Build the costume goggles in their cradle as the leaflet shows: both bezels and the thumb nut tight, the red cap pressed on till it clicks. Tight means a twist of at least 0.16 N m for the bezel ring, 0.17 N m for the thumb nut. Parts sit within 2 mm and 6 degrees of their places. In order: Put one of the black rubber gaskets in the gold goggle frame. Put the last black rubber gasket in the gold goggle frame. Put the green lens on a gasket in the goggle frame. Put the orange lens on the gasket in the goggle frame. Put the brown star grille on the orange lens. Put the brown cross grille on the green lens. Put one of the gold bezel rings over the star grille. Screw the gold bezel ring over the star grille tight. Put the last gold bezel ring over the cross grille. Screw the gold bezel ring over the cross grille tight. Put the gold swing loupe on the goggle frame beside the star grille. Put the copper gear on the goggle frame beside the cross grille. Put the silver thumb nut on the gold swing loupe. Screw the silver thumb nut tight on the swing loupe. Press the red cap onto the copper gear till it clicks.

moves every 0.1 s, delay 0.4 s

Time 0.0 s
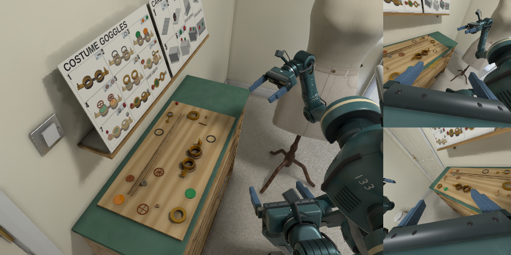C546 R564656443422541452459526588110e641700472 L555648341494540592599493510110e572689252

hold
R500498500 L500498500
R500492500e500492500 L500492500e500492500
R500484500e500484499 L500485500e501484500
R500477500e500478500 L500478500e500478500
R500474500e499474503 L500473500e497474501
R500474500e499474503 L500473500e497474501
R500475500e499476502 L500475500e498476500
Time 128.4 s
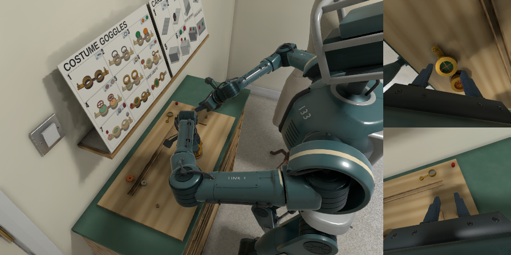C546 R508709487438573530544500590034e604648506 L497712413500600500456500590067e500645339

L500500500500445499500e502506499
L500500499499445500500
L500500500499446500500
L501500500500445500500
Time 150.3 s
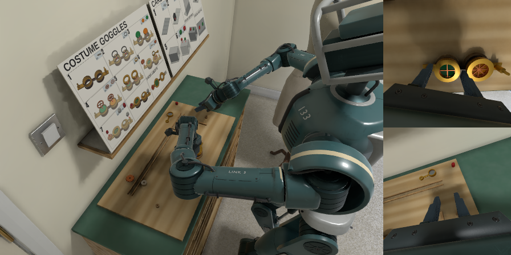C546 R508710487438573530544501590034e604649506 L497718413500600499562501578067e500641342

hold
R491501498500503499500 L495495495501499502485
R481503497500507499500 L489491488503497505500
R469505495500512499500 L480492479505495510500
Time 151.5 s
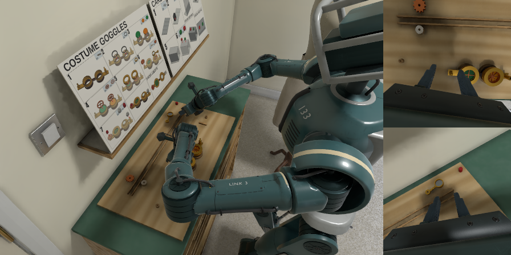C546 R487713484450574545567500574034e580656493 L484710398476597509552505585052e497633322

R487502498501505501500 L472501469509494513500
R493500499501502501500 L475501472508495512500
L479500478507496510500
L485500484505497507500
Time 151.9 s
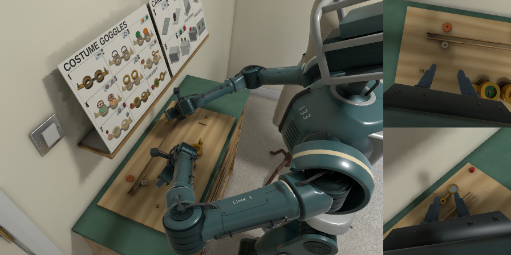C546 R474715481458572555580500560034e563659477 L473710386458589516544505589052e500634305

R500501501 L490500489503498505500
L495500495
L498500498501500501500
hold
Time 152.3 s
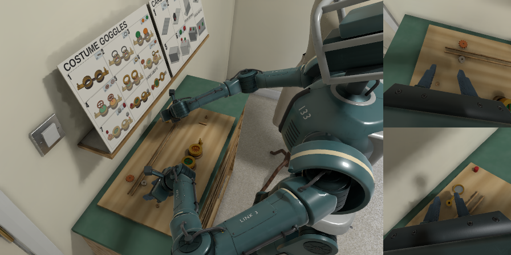C546 R469715480461570560584500555034e559659472 L461710372440577522536501593052e506637293

hold
R500507500500501500489
R500515500
R500518500
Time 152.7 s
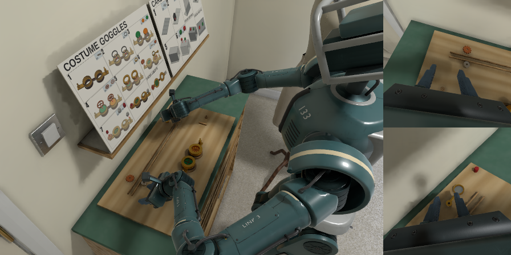C546 R469716480461570560584500555034e559659472 L459710370436573524535500594052e507638290

R500515500499500501500
R500511500
R500507501
R499504500
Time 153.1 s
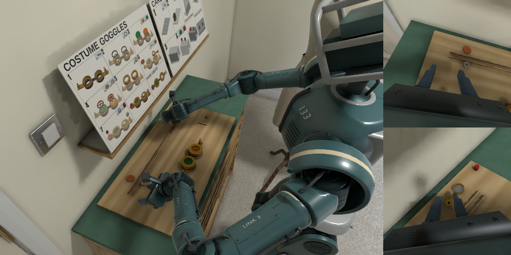C546 R469719480462570560584500554024e559660470 L459710369436573524535500594052e507638290

hold
hold
hold
hold
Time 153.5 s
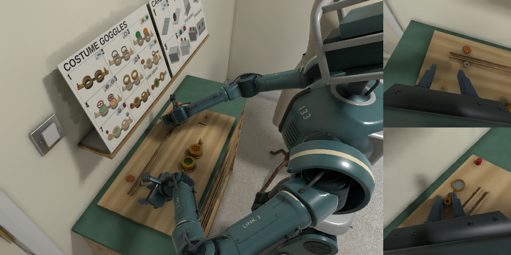C546 R469724480461571559584501554023e559662468 L459710369436573524535500594052e507638290

R500501500500500500493
R500500500
R500500500500500499493
hold
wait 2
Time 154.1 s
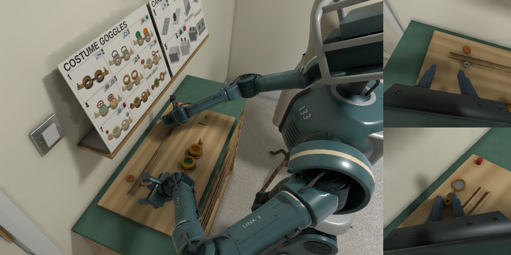C546 R469724480461570559584501554018e559662468 L459710369436573524535500594052e507638290

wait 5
R502488499499499500500
R505478498499496499500
R510478496498490498500
R516489493497485496500
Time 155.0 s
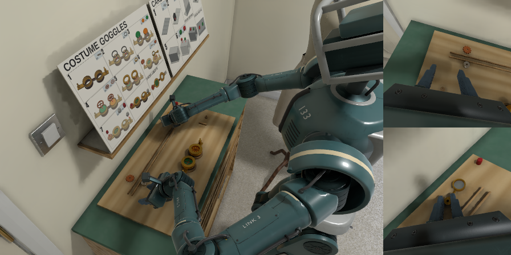C546 R469724480462571559584500554017e559662468 L459710369436573524535500594052e507638290

R520496492496482496500
R521499491496481496500
R520500490497481497500
R519501490498481498500
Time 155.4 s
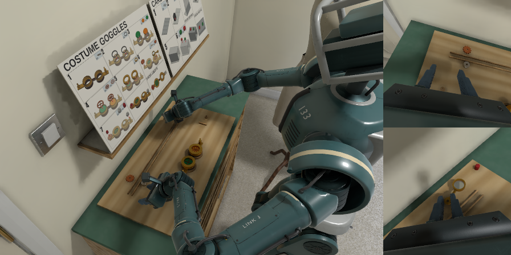C546 R472717479457573554578500562017e562660475 L459710369436573524535500594052e507638290

R520501491498481499500
R520500491498481500500
R520500491499481501500e526490520
R520501490499480502500
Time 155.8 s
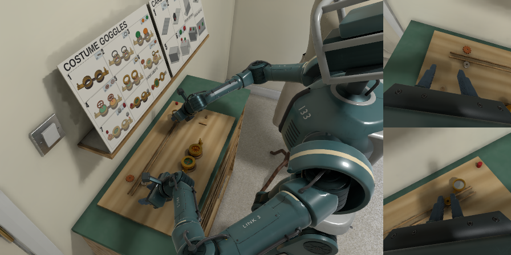C546 R480716475449577538559499581017e573658487 L459710369436573524535500594052e507638290

R518501491500481502500
R518502492500483503500
R517503492500484504500
R516506492500485504500
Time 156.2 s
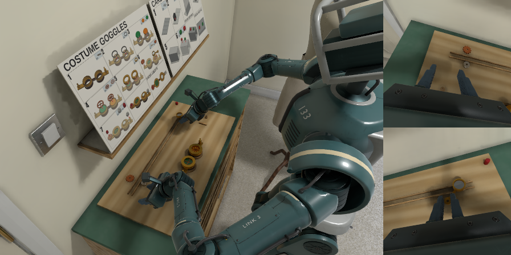C546 R489716471440577521534501594017e584656496 L459710369436573524535500594052e507638290

R513507494501488503500
R511509495501490503500
R509511495501491503500
R508512497501493503500
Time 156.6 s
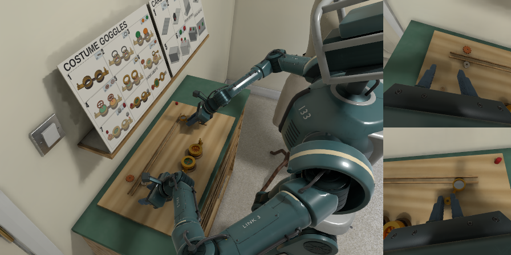C546 R497717468433574505510502599017e594653502 L459710369436573524535500594052e507638290

R504512499
R502510500
R500505499
hold
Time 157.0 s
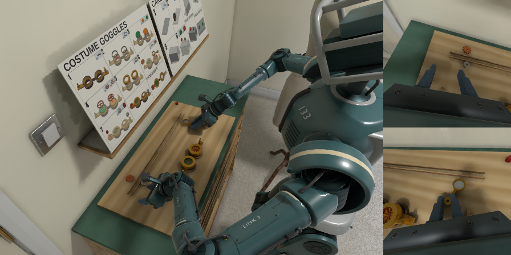C546 R501721465430571496495501600017e599653503 L459710369436573524535500594052e507638290

R500502500500499499500
hold
hold
R500502500500501500514
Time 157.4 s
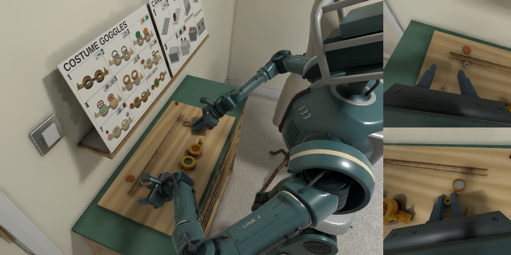C546 R502724465429570495494501600017e601655503 L459710369436573524535500594052e507638290

R500502500500501500507
hold
hold
hold
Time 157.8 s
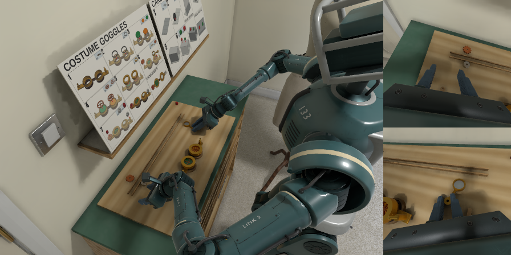C546 R502724465429570494493501600018e600654503 L459710369436573524535500594052e507638290

hold
R500497500499503498510
R500492500498506496500
R500490500496511494500
R501493500496514492500
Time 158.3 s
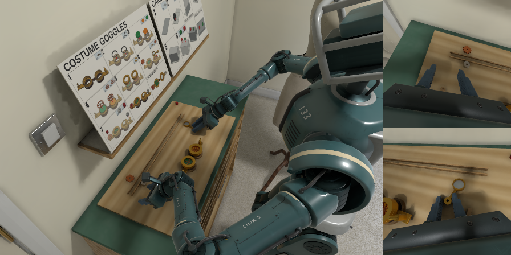C546 R502724465429570495493501600024e601655503 L459710369436573524535500594052e507638290

R500496501496516492500
R500498501496517492500
R501498501496518493500
R501497501497518493500
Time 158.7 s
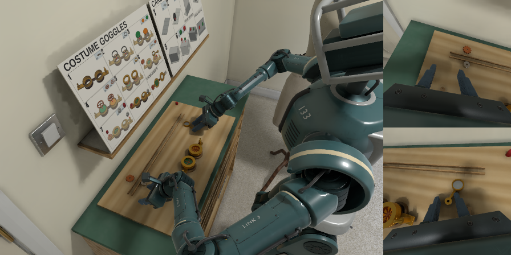C546 R502721465432574499502504600034e599654503 L459710369436573524535500594052e507638290

R501498500498518494500
R500498501499518495500
R501499501499519495500
R501498501499519495500
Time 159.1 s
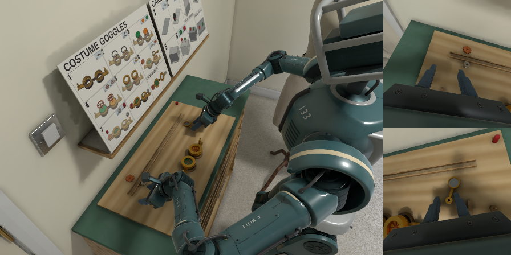C546 R502720466442581509527508596034e594655501 L459710369436573524535500594052e507638290

R500497500500519496500
R500498501501519497500
R501498500501519497500
R501498501502519498500
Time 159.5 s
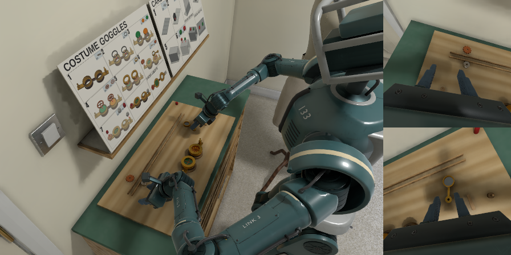C546 R503719466453586521552507585034e588657498 L459710369436573524535500594052e507638290

R501498501503519498500
R501498501503518499500
R500498500503518500500
R500498500504518500500
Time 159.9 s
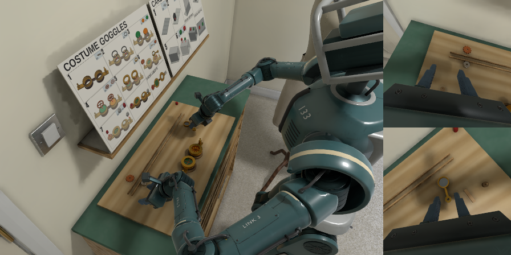C546 R503718466465588533573504568034e582659493 L459710369436573524535500594052e507638290

R501498500505519500500
R501498501505518501500
R501498501505516501500
R500499501505513501500
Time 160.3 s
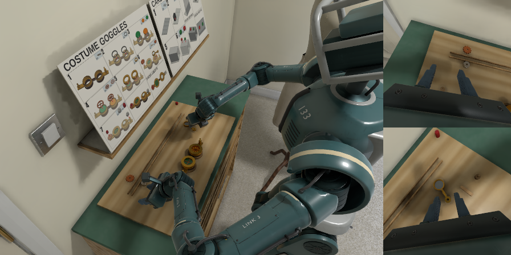C546 R503718467477587544589501546034e576661488 L459710369436573524535500594052e507638290

R500499500504510501500
R500499500502506501500
R500499500501503501500
R500500500
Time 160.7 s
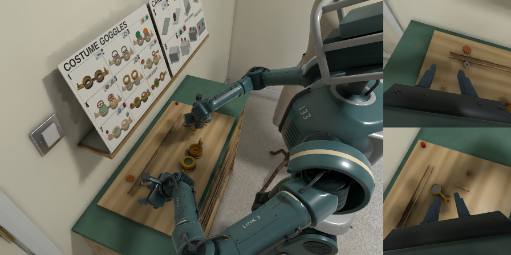C546 R503717467489583554598499522034e570663481 L459710369436573524535500594052e507638290

hold
hold
hold
R500507500500500500493
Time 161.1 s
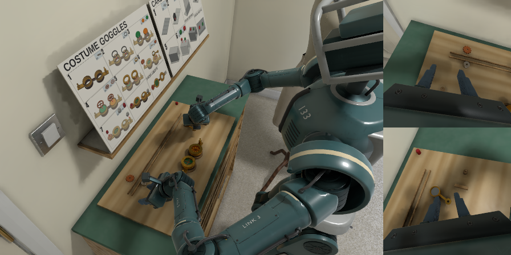C546 R503716467493581558599500511034e568664479 L459710369436573524535500594052e507638290

R499514501
R499517501
R500514501500500500496
R500511500
R500508500
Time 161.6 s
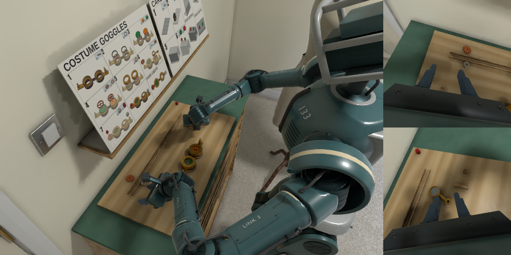C546 R503718467493581558599500511029e568664478 L459710369436573524535500594052e507638290

hold
R500501500
R500501500
hold
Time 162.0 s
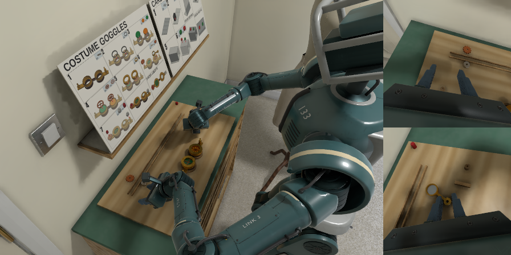C546 R503724468493581558599500511023e568666477 L459710369436573524535500594052e507638290

hold
R500501500500501500493
R500500500
R501500500500500499493
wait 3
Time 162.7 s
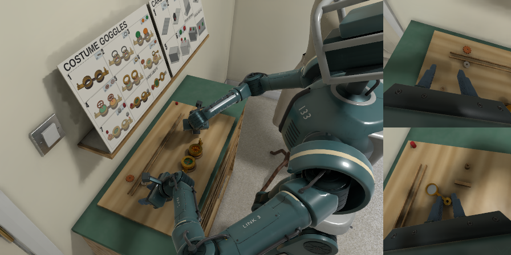C546 R503724468493581559599501511018e568666477 L459710369436573524535500594052e507638290

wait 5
R500487500
R500473500
R499459499499497499500
R501456497497493498500
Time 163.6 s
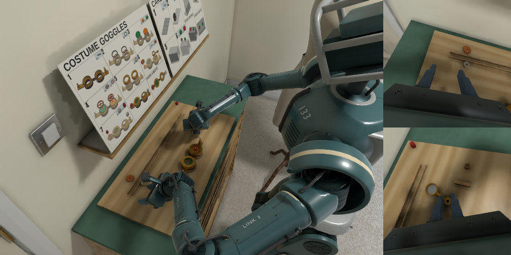C546 R503724468494581559599500511017e568666476 L459710369436573524535500594052e507638290

R502465495495489496500
R503480493494486495500
R503492492494483495500
R503497492494482495500
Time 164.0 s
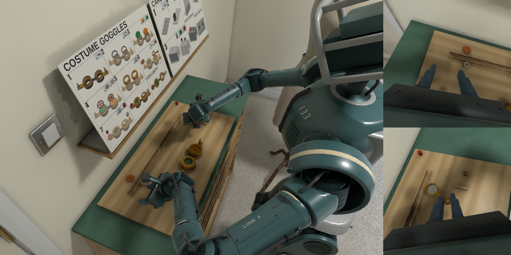C546 R503712467492581558599499514017e568663479 L459710369436573524535500594052e507638290

R503499492493482496500
R503500492494483497500
R503501492494482497500
R503501491495481497500
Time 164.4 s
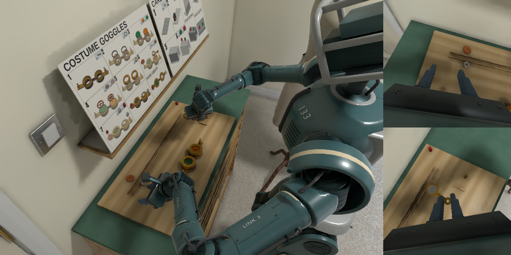C546 R504704464487586548593495535017e570658485 L459710369436573524535500594052e507638290

R503501492495482498500
R503501492495482499500
R503501492495481500500
R503500492496481500500
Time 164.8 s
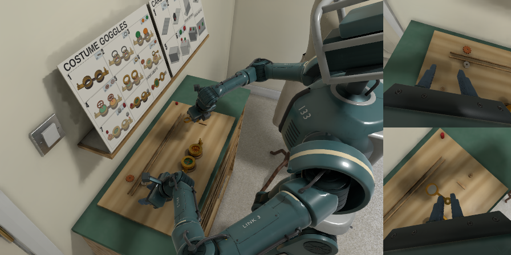C546 R506704461481590538583494556017e574657489 L459710369436573524535500594052e507638290

R503500492497481500500
R503500492497482501500
R503500492497482502500
R503500491497481502500
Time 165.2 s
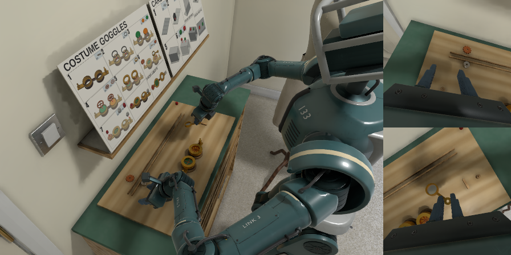C546 R507704457473593524562498579017e578656493 L459710369436573524535500594052e507638290

R503500492498481503500
R503500492498481503500
R503501492498481504500
R504501492498481504500
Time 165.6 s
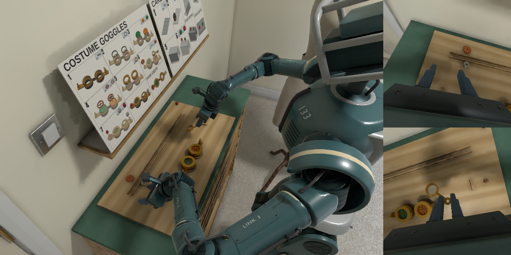C546 R509704454466593512538502592017e583655496 L459710369436573524535500594052e507638290

R504503491499482505500
R503503491499482506500
R503505492500482507500
R503505492500482507500
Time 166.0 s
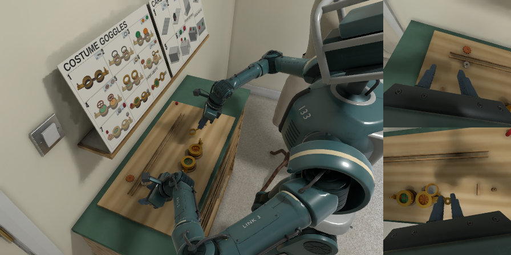C546 R510704450460592500511505599017e588653499 L459710369436573524535500594052e507638290

R503507492500482507500
R503507492500482507500
R503507493501485507500
R503506494501487507500
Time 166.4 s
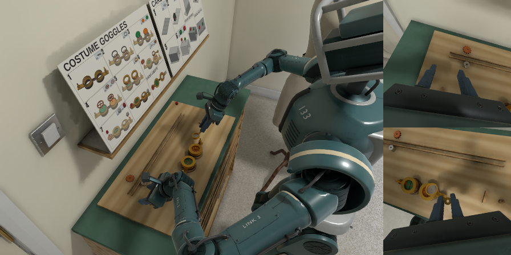C546 R511706447455588489488506599017e594653502 L459710369436573524535500594052e507638290

R502505495500491505500
R501503497500494504500
R500502499500497502500
hold
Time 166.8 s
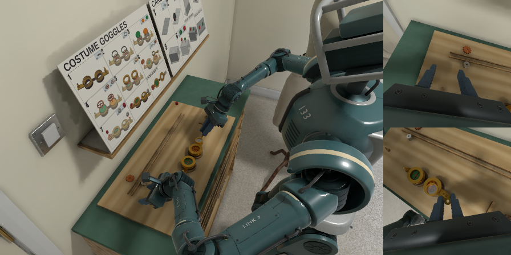C546 R513709443449583477461502592017e598653503 L459710369436573524535500594052e507638290

R500500500
hold
hold
hold
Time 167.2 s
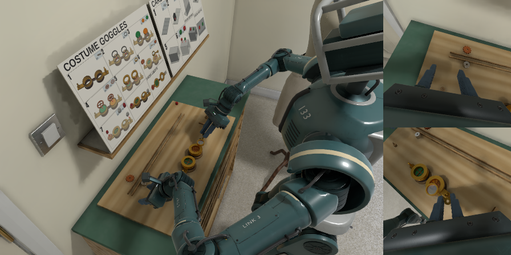C546 R513710442447581473454500589017e600653503 L459710369436573524535500594052e507638290

hold
R498500499
R496500498
R495500497501501500500
R495500497
R495500497501501501500
R495500497500501501500
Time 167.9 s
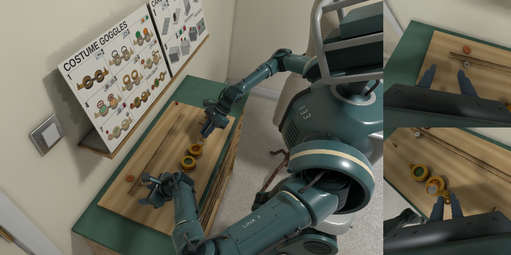C546 R513710442448581473454500589017e600653503 L459710369436573524535500594052e507638290

R495501497500501500500
R496501497500501500500
R496502498
R497503498
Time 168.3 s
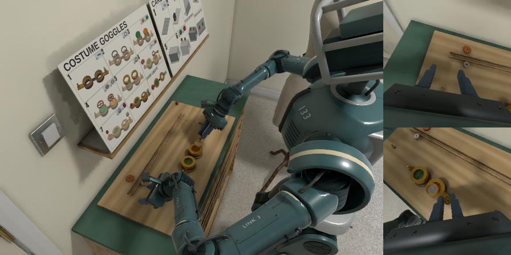C546 R511710441447581475455499590017e598654502 L459710369436573524535500594052e507638290

R498504498
R500505499
R500506500500501500500
R500507501
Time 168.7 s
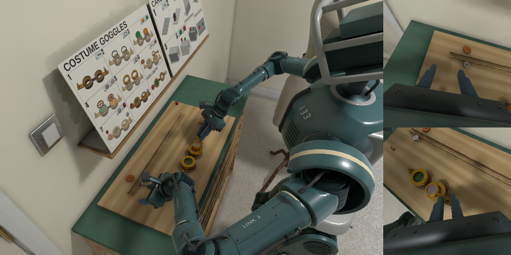C546 R509711440446581475457499590017e596655501 L459710369436573524535500594052e507638290

R500507500
R500505500
R500505500
R500505500
